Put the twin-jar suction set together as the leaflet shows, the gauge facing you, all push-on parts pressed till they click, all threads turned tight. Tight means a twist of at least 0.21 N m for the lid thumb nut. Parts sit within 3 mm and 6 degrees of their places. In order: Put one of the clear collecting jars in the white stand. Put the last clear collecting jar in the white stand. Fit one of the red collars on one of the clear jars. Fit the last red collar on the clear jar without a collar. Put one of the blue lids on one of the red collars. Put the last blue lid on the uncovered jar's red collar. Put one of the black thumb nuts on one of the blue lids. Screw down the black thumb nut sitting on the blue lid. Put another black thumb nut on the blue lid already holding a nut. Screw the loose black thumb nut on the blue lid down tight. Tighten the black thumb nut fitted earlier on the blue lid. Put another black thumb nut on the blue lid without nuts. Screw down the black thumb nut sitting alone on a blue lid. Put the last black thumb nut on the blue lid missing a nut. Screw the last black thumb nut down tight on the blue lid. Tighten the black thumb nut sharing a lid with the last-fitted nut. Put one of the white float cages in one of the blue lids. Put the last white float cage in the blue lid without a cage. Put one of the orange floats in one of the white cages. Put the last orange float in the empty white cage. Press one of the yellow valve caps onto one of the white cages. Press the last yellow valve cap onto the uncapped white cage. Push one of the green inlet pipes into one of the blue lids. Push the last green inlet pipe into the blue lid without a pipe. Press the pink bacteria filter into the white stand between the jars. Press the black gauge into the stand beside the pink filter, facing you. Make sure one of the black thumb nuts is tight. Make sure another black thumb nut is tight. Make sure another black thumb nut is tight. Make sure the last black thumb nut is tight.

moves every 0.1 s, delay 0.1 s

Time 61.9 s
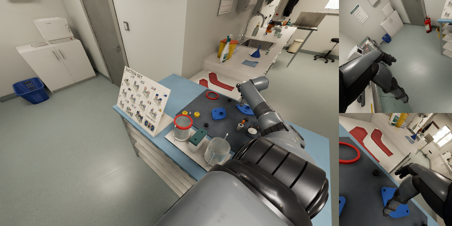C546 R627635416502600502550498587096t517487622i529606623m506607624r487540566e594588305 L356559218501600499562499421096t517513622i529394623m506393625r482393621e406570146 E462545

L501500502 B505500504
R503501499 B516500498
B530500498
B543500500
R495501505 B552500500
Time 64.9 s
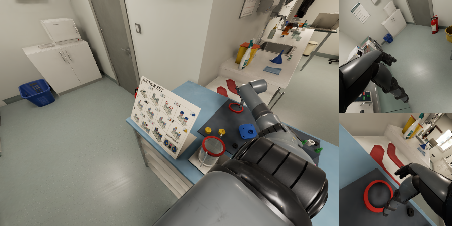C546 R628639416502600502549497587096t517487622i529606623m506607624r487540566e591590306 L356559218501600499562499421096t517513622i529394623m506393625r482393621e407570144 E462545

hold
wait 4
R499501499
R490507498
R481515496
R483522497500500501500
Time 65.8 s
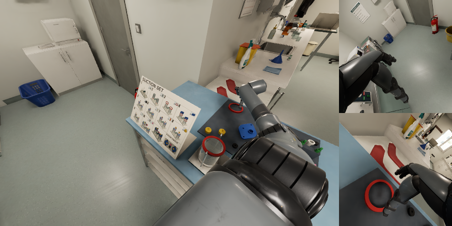C546 R626641416502600502549497587096t517487622i529606623m506607624r487540566e591591306 L356559218501600499562499421096t517513622i529394623m506393625r482393621e407570144 E462545

R491525498
R497522499
R500517500
R500509500
hold
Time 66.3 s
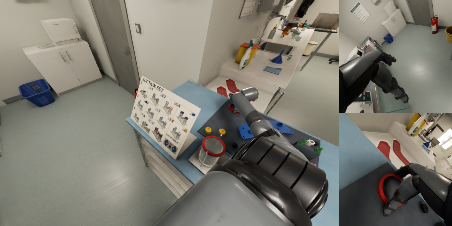C546 R622652415501600502550497587096t517487622i529606623m506607624r487540566e588595305 L356559218501600499562499421096t517513622i529394623m506393625r482393621e407570144 E462545

R500503500499500500500
hold
Rt501500500
hold
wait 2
Rt501501500
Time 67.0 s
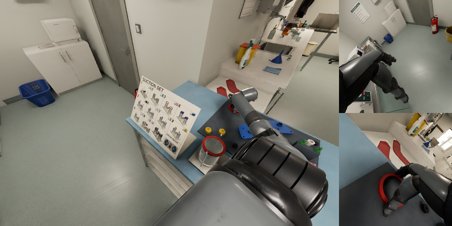C546 R622652415502600503550497587096t517487621i529606623m506607624r487540566e588595306 L356559218501600499562499421096t517513622i529394623m506393625r482393621e407570145 E462545

hold
Rm500501501
Rt500499499
Rt500497498
Rt500506501i499491502m500496500
Rt500509503i499490502m500495500
hold
Rt500503503i500498501m500495500
Rm500495500
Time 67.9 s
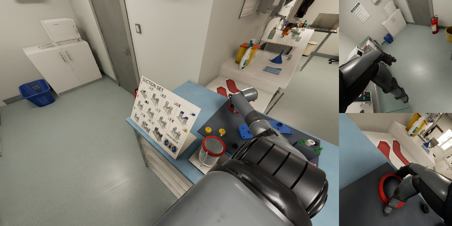C546 R622652415502600503550497587096t517488620i529601624m506606624r487540566e588595306 L356559218501600499562499421096t517513622i529394623m506393625r482393621e407570144 E462545

Rm500495500
Rm500494500
Rt500502501m500494501
Rt500501500i500499500m500493500
hold
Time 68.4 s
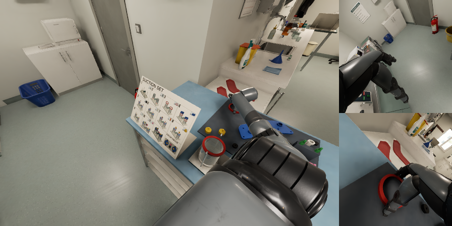C546 R622652415501600503549497587096t517487622i529601625m506602624r487540566e588595306 L356559218501600499562499421096t517513622i529394623m506393625r482393621e407570144 E462545

Rm500494501
Rt500511503i500496501m500496501
Rt500520505i499491502m500492501r500500497
Rt500529506i499487503m500487501
Rm500486500r500500497
R501502500i499486502m500485500r500500497
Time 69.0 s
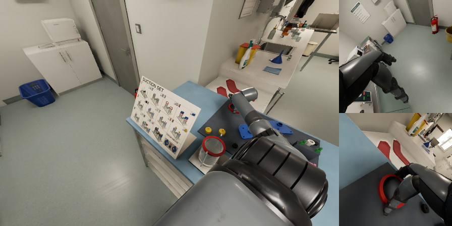C546 R622652415501600502550497587095t517489622i528600625m506601624r487541564e588595306 L356559218501600499562499421096t517513622i529394623m506393625r482393621e407570145 E462545

R500497499500499500500r500500497
R497485499500497500500i499486502
R490474497500494500500i499487502r500500497
R475470491500488500500t501524503
R461471488500483500500t501513499i500494500m500494500r500501497
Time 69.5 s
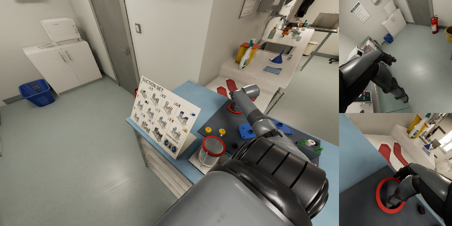C546 R619646414501600502546498589063t516509627i527589627m506589624r487541560e591594303 L356558218501600499562499421096t517513622i529394623m506393625r482393621e407570144 E462545

R455473487500481500500t500480497i501511498m500504501r500501500
R465482491500486500500t500481497i501507498m500495501r500499508
R485493497i501506498m500495500
R497499500499498501500t500495498m500495500
R500500501t500500499i500497500m500494500
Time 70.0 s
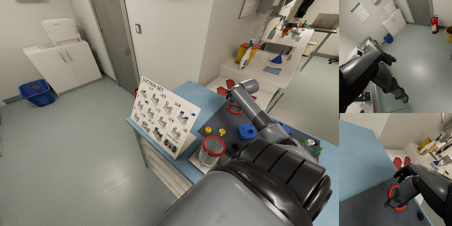C546 R602635409501600503523497597071t517501625i528593625m506583625r487540564e596594295 L356559218501600499562499421096t517513622i529394623m506393625r482393621e407570145 E462545

Rt500502500i500495500m500495500
Rt500503500m500494500
Rt500504500i500496500m500494500
Ri500495500m500494500
Rt500503500m500494500
